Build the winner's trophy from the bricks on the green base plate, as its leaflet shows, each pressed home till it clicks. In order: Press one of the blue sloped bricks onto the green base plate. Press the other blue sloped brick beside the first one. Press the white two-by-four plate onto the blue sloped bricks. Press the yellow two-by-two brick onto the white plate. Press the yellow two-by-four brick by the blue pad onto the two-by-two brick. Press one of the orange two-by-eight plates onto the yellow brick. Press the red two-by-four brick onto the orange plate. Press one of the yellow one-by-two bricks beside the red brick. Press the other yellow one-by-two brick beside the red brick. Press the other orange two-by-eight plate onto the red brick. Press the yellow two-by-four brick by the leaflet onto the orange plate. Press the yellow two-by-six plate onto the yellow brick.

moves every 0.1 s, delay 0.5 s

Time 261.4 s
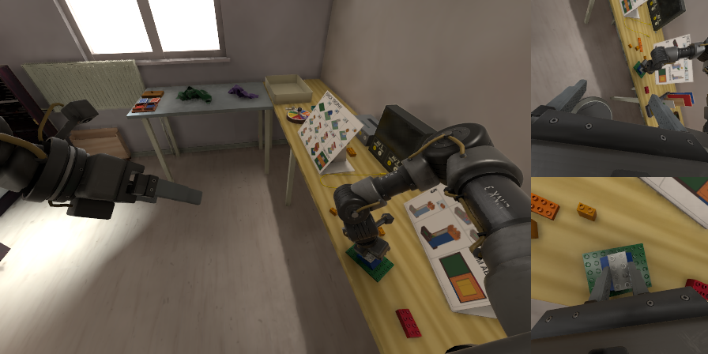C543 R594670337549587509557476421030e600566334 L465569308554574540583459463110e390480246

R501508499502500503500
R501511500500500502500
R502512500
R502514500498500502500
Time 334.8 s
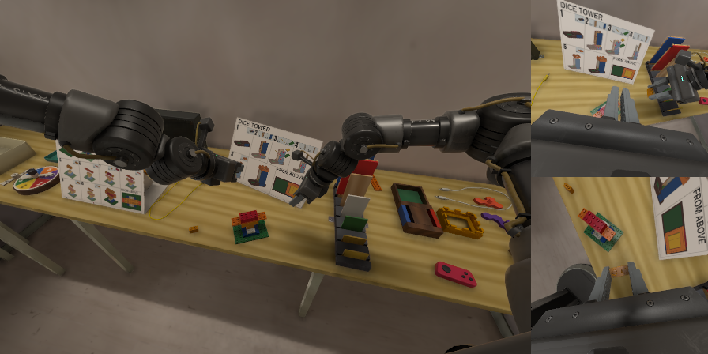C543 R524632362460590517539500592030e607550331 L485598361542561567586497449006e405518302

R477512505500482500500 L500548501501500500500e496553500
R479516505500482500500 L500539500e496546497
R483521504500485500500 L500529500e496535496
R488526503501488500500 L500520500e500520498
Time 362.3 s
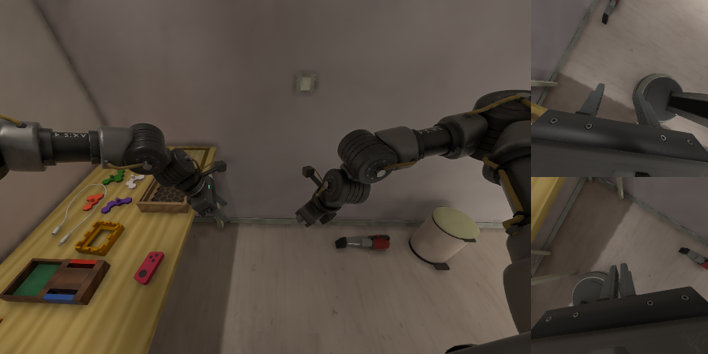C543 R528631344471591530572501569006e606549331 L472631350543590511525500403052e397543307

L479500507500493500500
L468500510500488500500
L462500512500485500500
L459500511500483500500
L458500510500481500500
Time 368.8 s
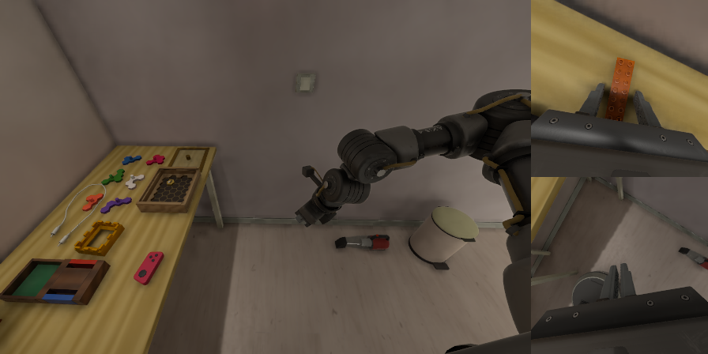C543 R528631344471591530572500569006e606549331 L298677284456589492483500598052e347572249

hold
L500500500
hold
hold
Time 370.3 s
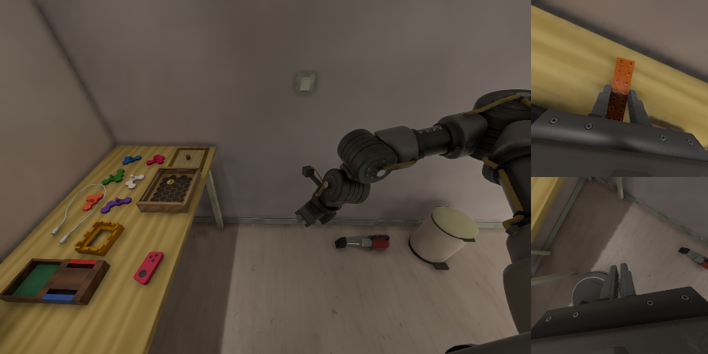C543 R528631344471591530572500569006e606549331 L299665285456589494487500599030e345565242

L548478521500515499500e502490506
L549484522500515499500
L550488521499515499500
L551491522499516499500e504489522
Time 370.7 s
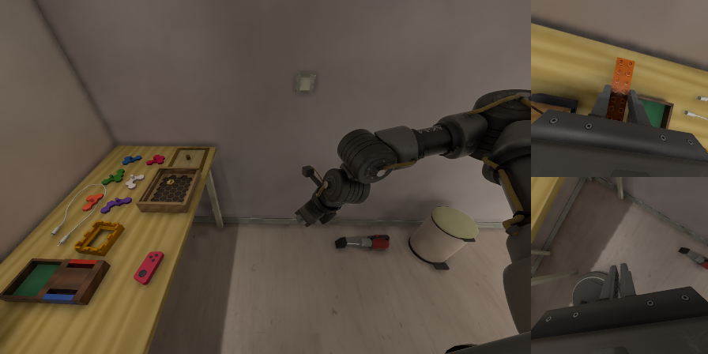C542 R528631344471591530572500569006e606549331 L309646289456590502503500600030e343559233

L551493522500516499500e506484527
L552494522500515499500e508482531
L552495521499515499500e510484534
L552496521499515499500e512487536
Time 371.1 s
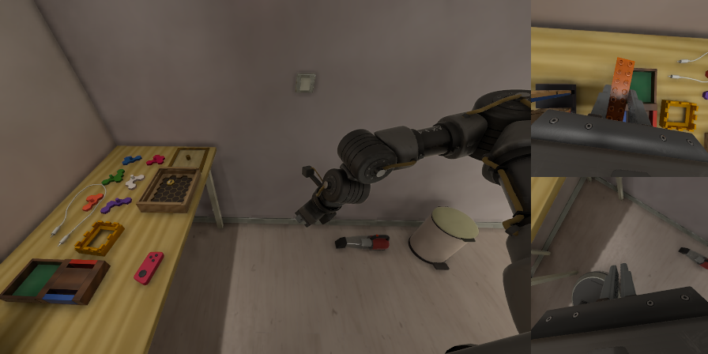C542 R528631344471591530572500569006e606549331 L328636297457590512525500597030e343556234

L552497522500516500500e515485538
L552498522500516500500e519484541
L552498521500516499500e520485538
L552499520500516499500
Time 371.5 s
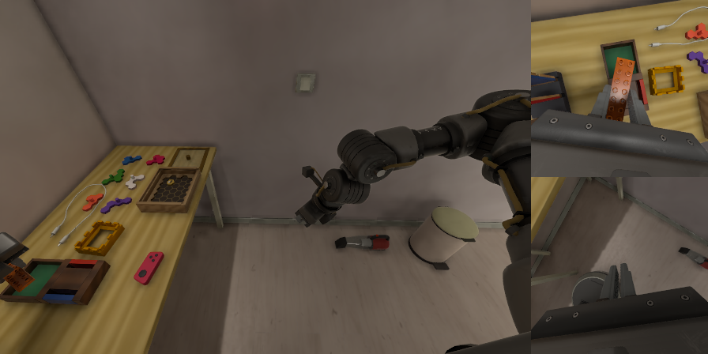C543 R528631344471591530572500569006e606549331 L349633306461590520546500589030e346550245

L551499520500516499500
L552500521499516499500
L552500521499517499500
L551500521500516500500e527495533
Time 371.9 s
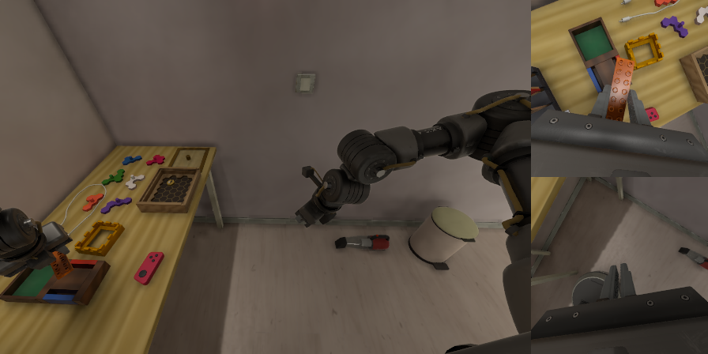C543 R528631344471591530572500569006e606549331 L371631315467590528565501576030e352543262

L546500518500514500500e528495530
L540499516500512500500
L529499511500508499500
L518500507500505499500
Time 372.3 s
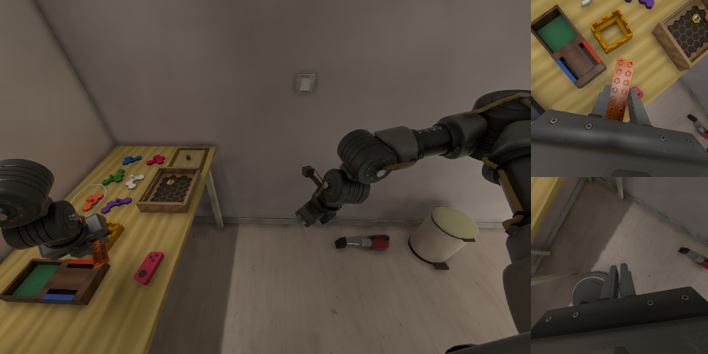C542 R528631344471591530572500569006e606549331 L393631324475590534581500559030e362540278

L508500503
L503500501501501500500
hold
hold
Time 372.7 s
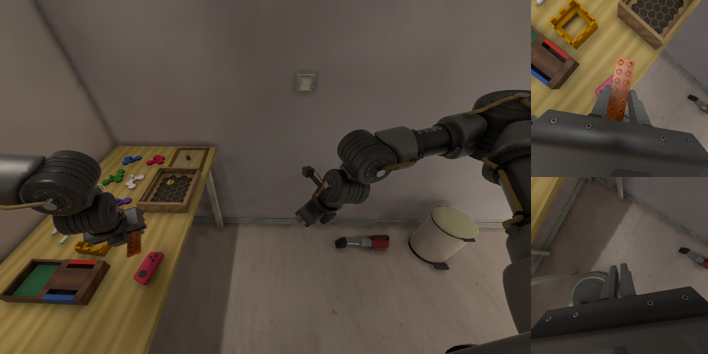C543 R528631344471591530572500569006e606549331 L412631332482591538592501540030e373539290

hold
B497500499
B490500497
B483500495
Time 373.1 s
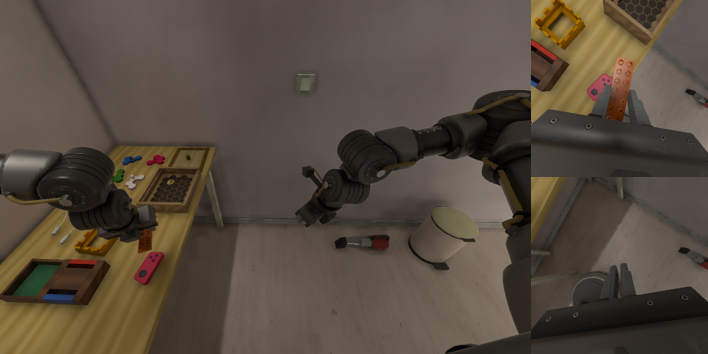C543 R528631344471591530572500569006e606549331 L417631334485591539593500536030e377539293

L500498497500500500500 B477500492
B470500490
B463500487
B458501486
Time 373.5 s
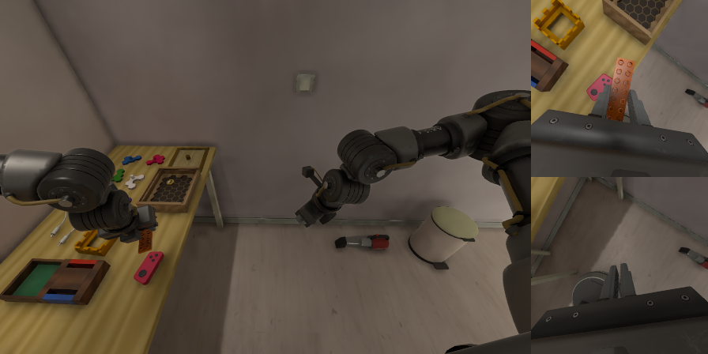C543 R528632344471591530572501569006e606549331 L418631334485591540593500536030e377539293

B452501484
B447501485
B442501484
B438501482
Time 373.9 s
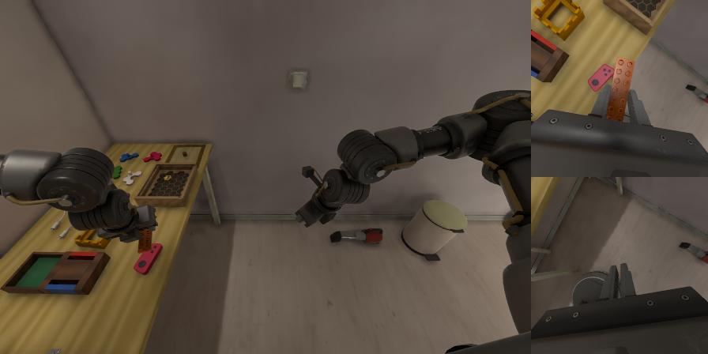C543 R528631344471591530572501569006e605549333 L417631334485591539593500536030e376539294

B435501481
L501499500 B432501479
B430502478
B428502478
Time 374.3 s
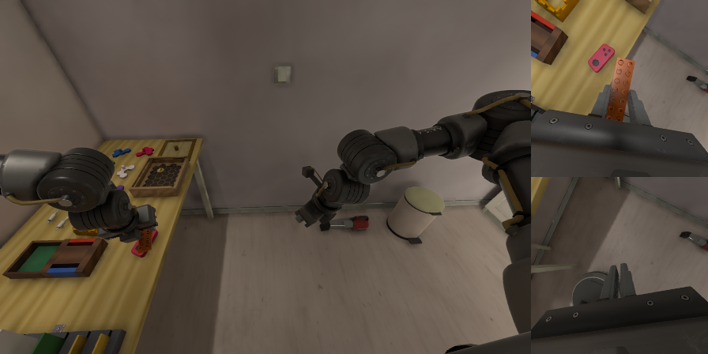C543 R528632344471591530572501569006e604549334 L417631334485591539593500536030e375539295

B426502479
B427501480
R500499499 B429501479
B430502478
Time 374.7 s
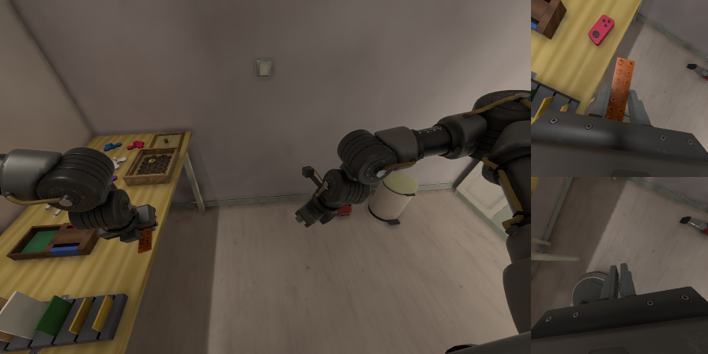C543 R528631344471591530572500569006e604549336 L417631334485591539593500536030e375539295

B431502478
B432501481
R499499499 B436501483
L498500499 B440501482
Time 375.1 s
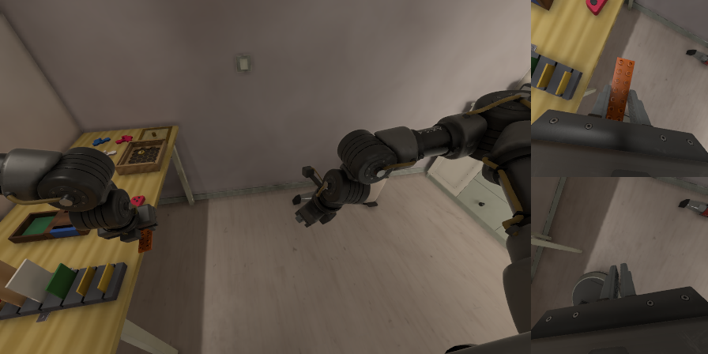C542 R528631344471591530572500569006e604549336 L417631334485591540593500536030e375539297

B445501483
B449501485
R500502502 B453501486
B461501488
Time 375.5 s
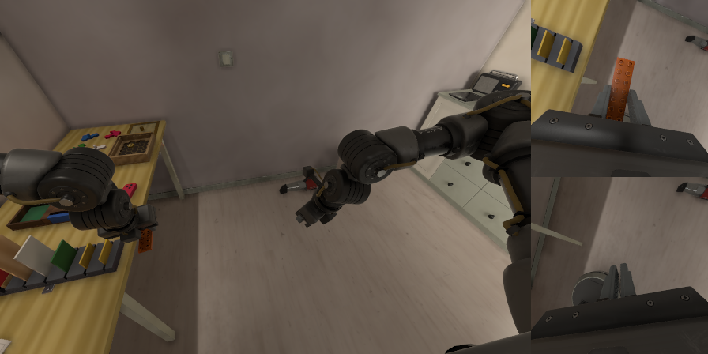C543 R528631344471591530572501569006e604549335 L417631334485591539593500536030e375539296

B466501491
B472501493
B479500495
B486500497
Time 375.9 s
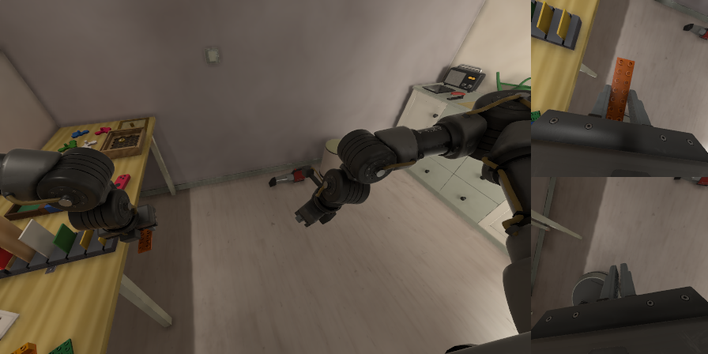C543 R528631344471591530572500569006e605549334 L417631334485591539593500536030e376539295

B493500498
B498500501
B501500508
B501500519
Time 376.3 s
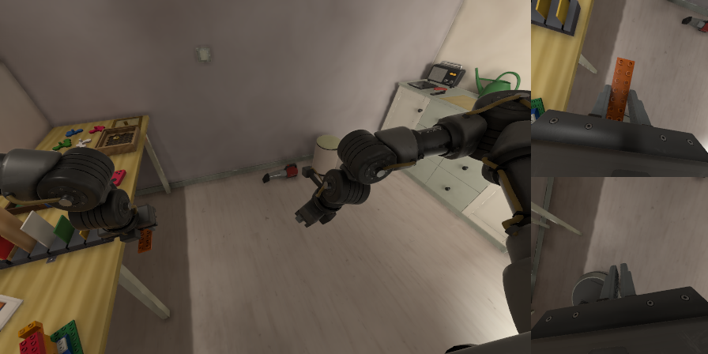C542 R528631344471591530572500569006e605549333 L417631334485591540593500536030e376539294

B500500530
R498499499 L498500498 B500500540
B500500549
B500500558
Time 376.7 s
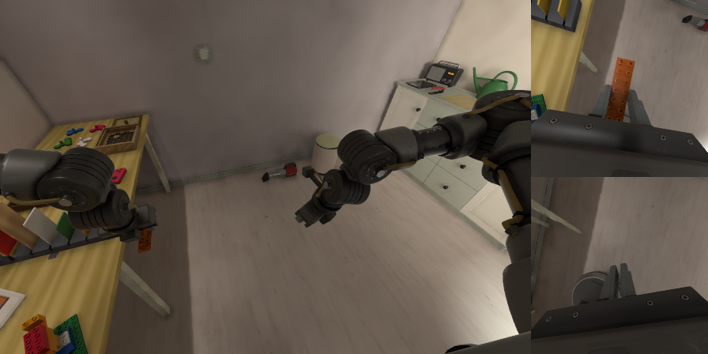C542 R528631344471591530572500569006e606549332 L417631334485591540593500536030e376539294

L499500500 B500500564
R499500500 L499500499 B500500569
B500500575
B500500579
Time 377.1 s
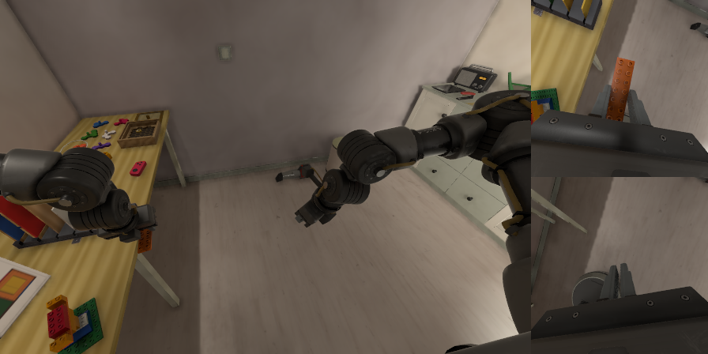C542 R528631344471591530572500569006e608549329 L417631334485591539593500536030e378539296

B500500579
B500500581
B500500580
B500500577
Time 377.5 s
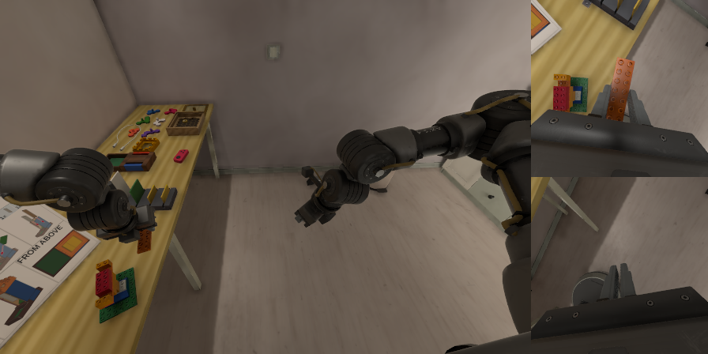C543 R528631344471591530572501569006e609549328 L417631333485591539593500536030e378539296

B499501574
B499501572
B500501564
B500501557
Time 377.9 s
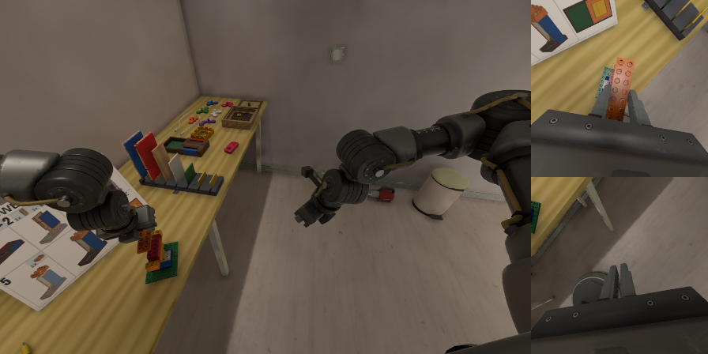C543 R528631344471591530572500569006e609549328 L417631333485591539593500536030e378539296

B500501549
B500501541
L501499500 B500501531
R502500500 B500501522
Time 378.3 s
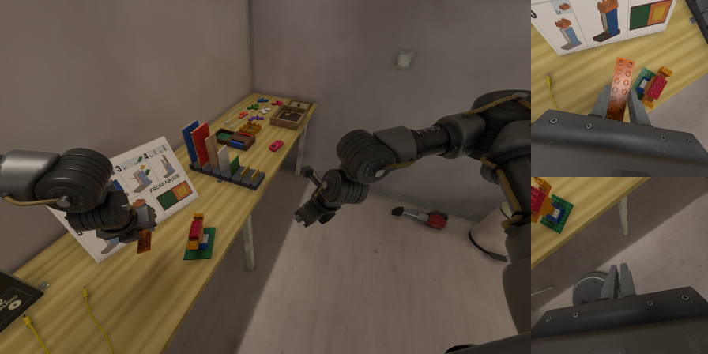C543 R528631344471591530572500569006e608549329 L417631334485591539593500536030e378539296

L502499501 B500501512
R502500500
hold
hold
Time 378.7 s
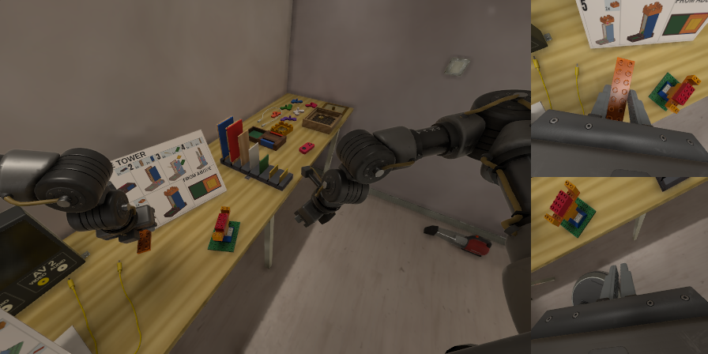C543 R528631344471591530572500569006e607549330 L417631334485591539593500536030e377539294

hold
hold
L508500505500502499500 B500500500
L518500510501504498500
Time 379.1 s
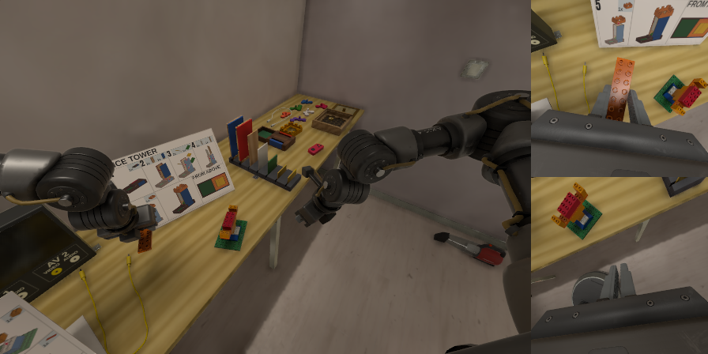C543 R528631344471591530572500569006e606549331 L417631334485591539593500536030e376539293

L529500516501507497500
L536500520502510496500
L542500523502512494500
L544500524502513493500e513508511
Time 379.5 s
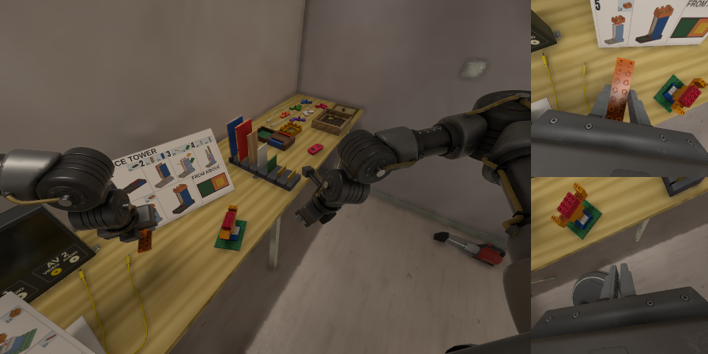C543 R528631344471591530572500569006e606549331 L418631334485591539593500536030e377539293

L545501525502513493500e515508512
L545502525502513494500
L546505525502513494500
L545509523502512494500
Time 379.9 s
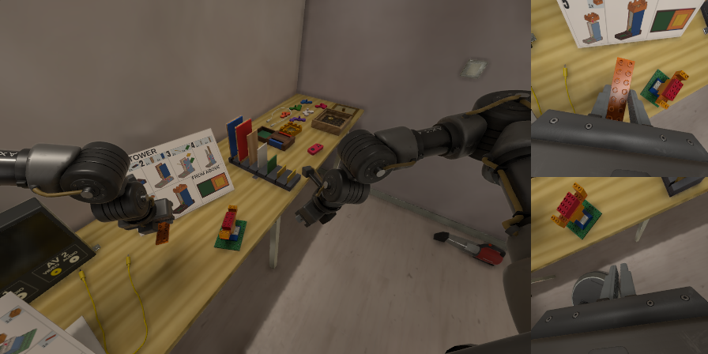C543 R528631344471591530572500569006e606549331 L430631341494590542597495525030e381541297

L542515522501512493500
L537521520501511494500
L526527514501508496500e514524508
L516530508501505497500e509523505
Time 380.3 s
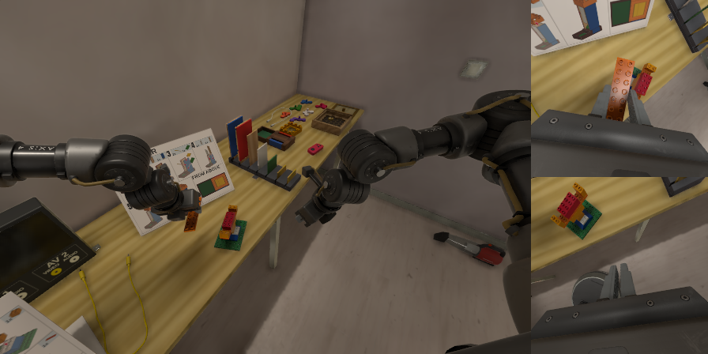C543 R528631344471591530572500569006e606549331 L449632352510589544599486506030e388545303

L506525503500503498500
L500518500500501499500
L499510499
hold
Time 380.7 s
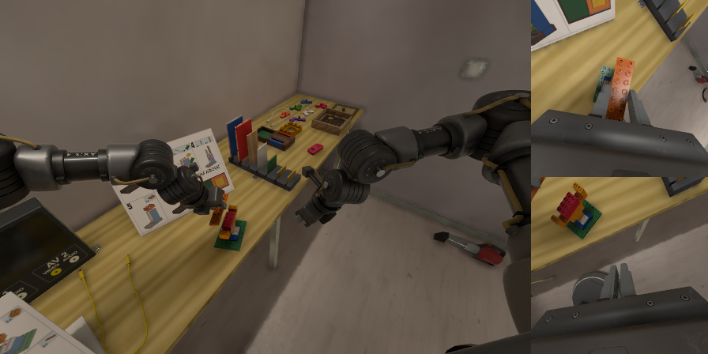C543 R528631344471591530572500569006e606549331 L466639361525587542597478490030e395554308

hold
hold
hold
hold
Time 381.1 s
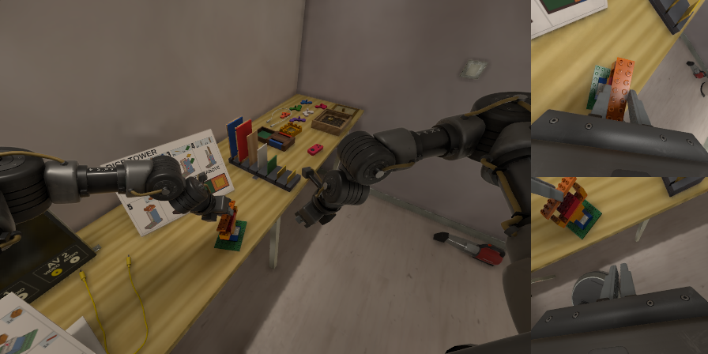C543 R528632344471591530572500569006e606550331 L469649362528587541596476486030e398563309

hold
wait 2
L500503500
L501505500
L501506500
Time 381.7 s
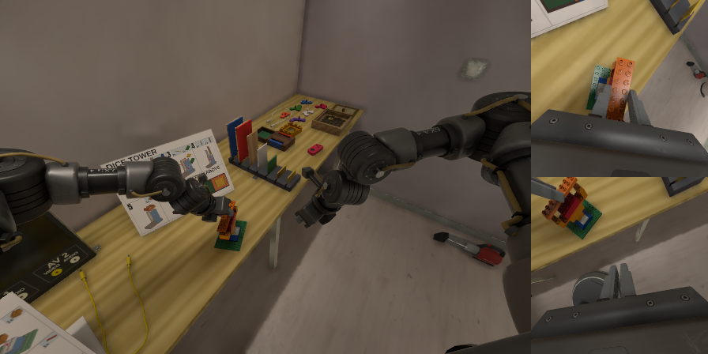C543 R528632344471591530572500569006e606550331 L469650362528587541596476486030e398563309

L500506500
L501506500
L503506500
L502503501
L500501501
L500501499
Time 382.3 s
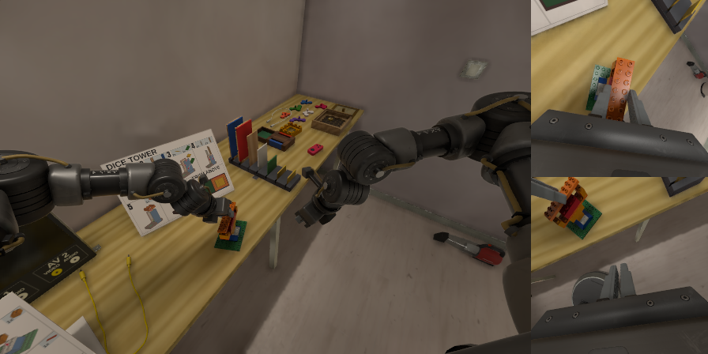C543 R528632344471591530572500569006e606549331 L469651362528587541596476486030e398564309

L501501497
L501501498
L502501501500500501500
L502502501500500505500
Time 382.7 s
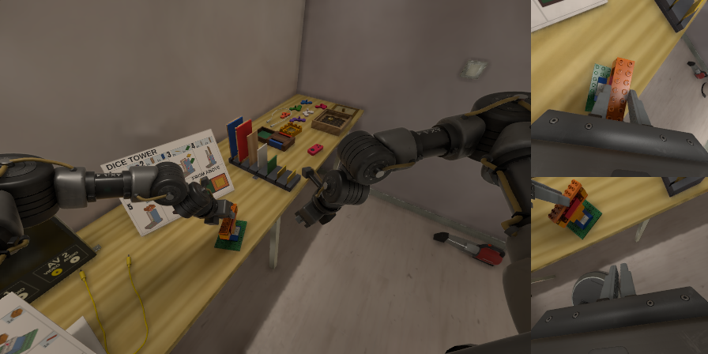C542 R528632344471591530572500569006e606550331 L470653362528587541596476486030e399566310

L501502500501500509500
L501503499502500513500
L501504499502500515500
L500505499501500512500
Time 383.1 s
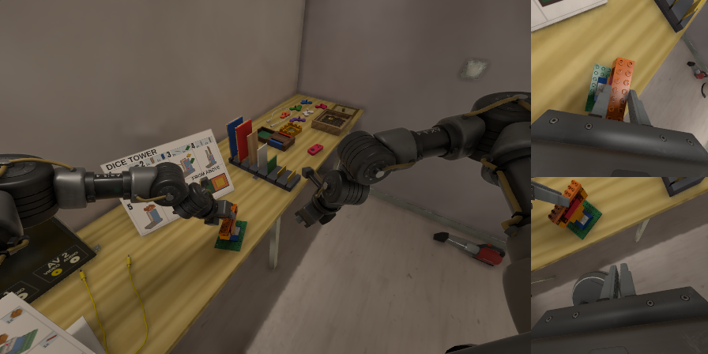C543 R528632344471591530572500569006e606550331 L470653362528587542596476486030e399566309

L500507499500500508500
L498511499499500504500
L498516499497500502500
L497520498
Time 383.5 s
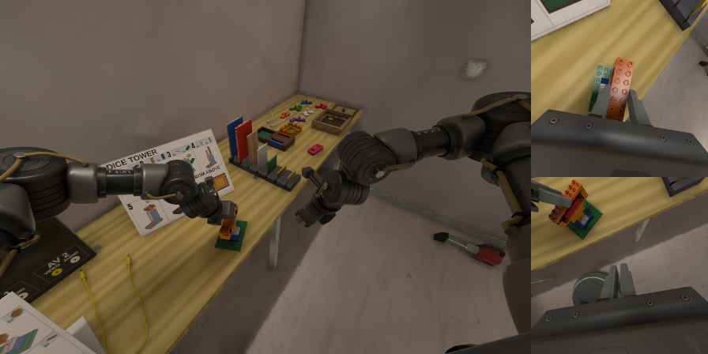C543 R528632344471591530572500569006e606550331 L470654362518588543598487486030e406564312

L496522498496500501500
hold
hold
hold
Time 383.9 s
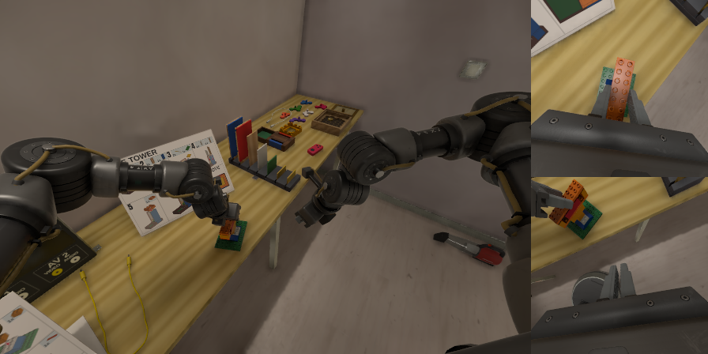C542 R528632344471591530572500569006e606550332 L470654363506589545599500486030e414562315

L498512499498500501500
L499504499499500500515e501497501
L500502500500500500500
hold
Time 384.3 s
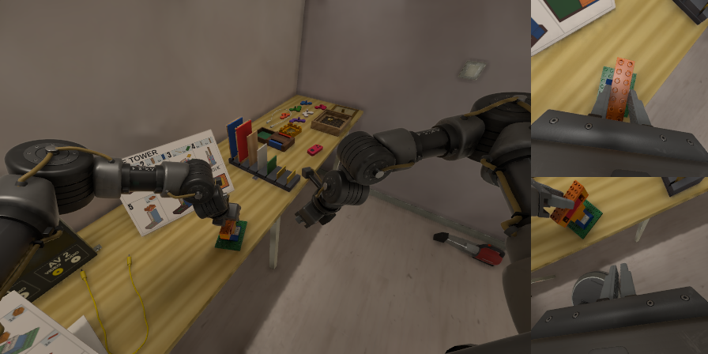C542 R528632345471591530572500569006e605550333 L470655363506589544599500486030e414563316

hold
hold
hold
hold
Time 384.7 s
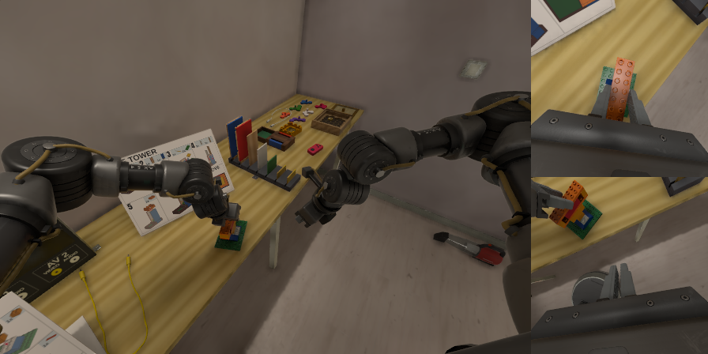C543 R528632344471591530572500569006e606549331 L470654362506589544599500486030e414561315

L500490500
L499478499500499500500
L495466498500495500500
L489462496499490500500
L482462495498486500500
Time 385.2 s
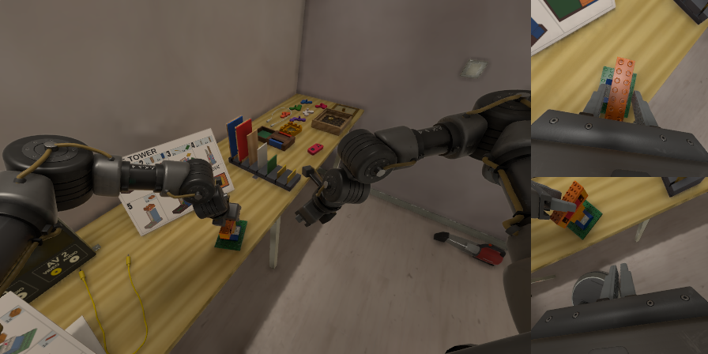C542 R528631344471591530572500569006e606549331 L470654362506589545599500486045e415561315

L478466494498483500500
L475470493498481500500
L473473492498481500507e497470494
L471477491498481500500e498464492
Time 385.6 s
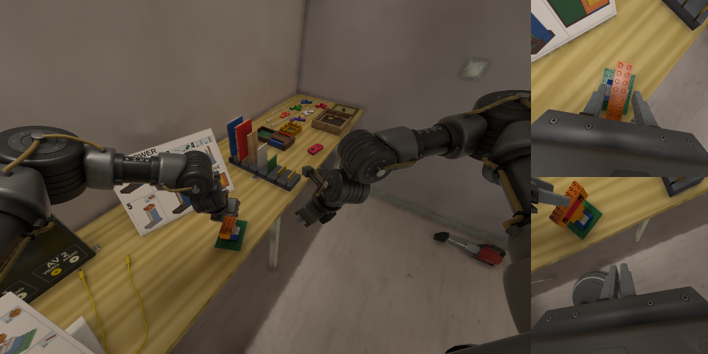C543 R528631344471591530572500569006e606549331 L469646362505589545599500489045e414556315

L469480490498481500500e497467491
L466483489497481500500e493472490
L462487488497481500500e488477489
L459490487498481499500e482485488
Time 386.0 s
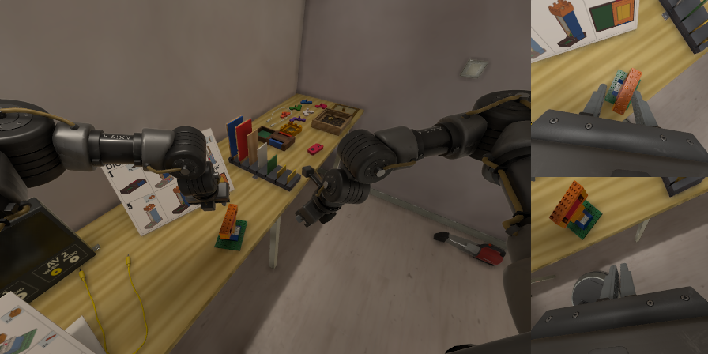C543 R528631344471591530572500569006e606549331 L462633360497590543600500508045e411545313

L458494486499481499500e478491488
L455497485499481499500e480489487
L453500484499481499500e478490486
L452503483498481499500e473497485
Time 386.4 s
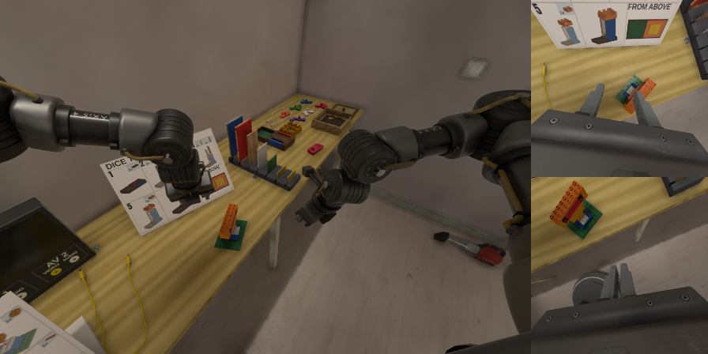C542 R528631344471591530572500569006e606549331 L450624356486591538594500535052e409531310

L451506483498482499500e471504485
L450510483499481499500
L449512482499481500500
L449514481499481500500
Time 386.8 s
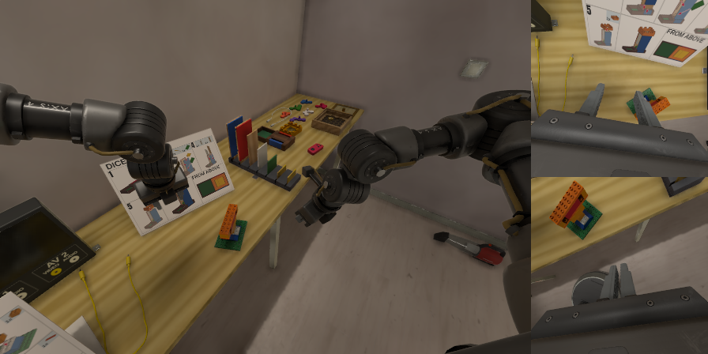C543 R528631344471591530572500569006e606549331 L430620349476593530578500563052e401526304

L451515480500482499500
L452517480500482499500e471513480
L452518480500481499500e475512481
L453519478500481499500e474518480
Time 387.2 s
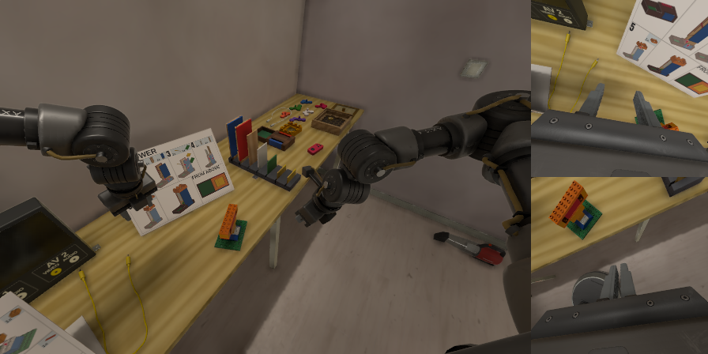C543 R528631344471591530572500569006e606549331 L410622342471594521558500582052e388526297

L455520477500481499500e473521478
L457520475500481499500
L459520474500481499500
L463520472500482499500
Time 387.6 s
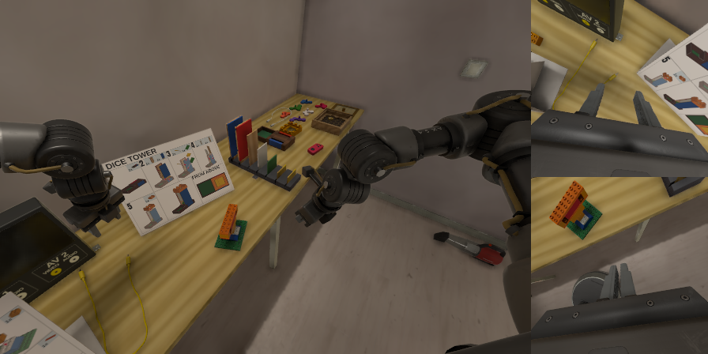C543 R528631344471591530572500569006e606549331 L389629334468594512534500594052e375532289

L466520470500482499500
L469519467500481499500
L472519464500481499500
L476518462501482498500e484511472
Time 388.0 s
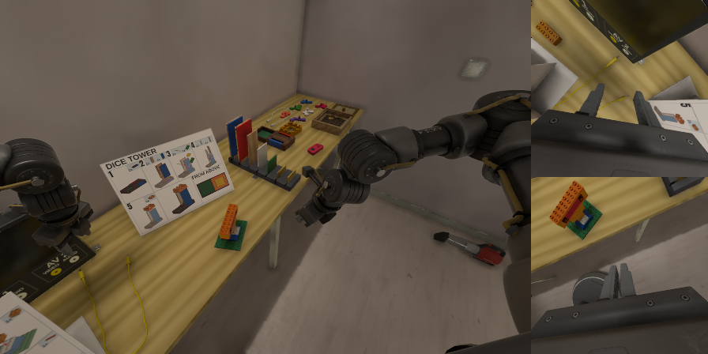C543 R528631344471591530572500569006e606549331 L369637324468595502506500600052e364539280

L479517460501481498500e483514467
L482516458501481498500e484517465
L483517455501481499500
L486517454501482499500
